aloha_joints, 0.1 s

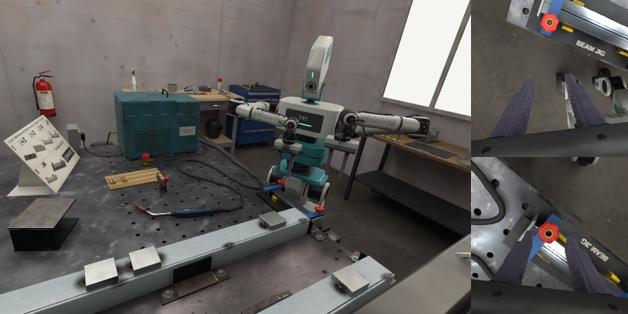R joints 98 15 -94 115 96 -85 -82, 325 0 140, 1 1 -100, -3 100 1, 48. L joints 123 58 -107 123 111 -91 -116, 360 241 228, 0 1 -100, 4 -100 -1, 48. Torso joints 396. Base. Camera 1529 366 719, -81 -44 -39, -51 85 10
[2.153, 1.018, -1.861, 2.142, 1.929, -1.595, -2.021, 0.37, 1.709, 0.256, -1.637, 1.999, 1.673, -1.481, -1.437, 0.38, 0.396, 0.000, 0.000, 0.000]

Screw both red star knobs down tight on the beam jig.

[2.144, 1.008, -1.872, 2.131, 1.919, -1.583, -1.854, 0.37, 1.709, 0.256, -1.638, 1.998, 1.673, -1.481, -1.436, 0.38, 0.396, 0.000, 0.000, 0.000]
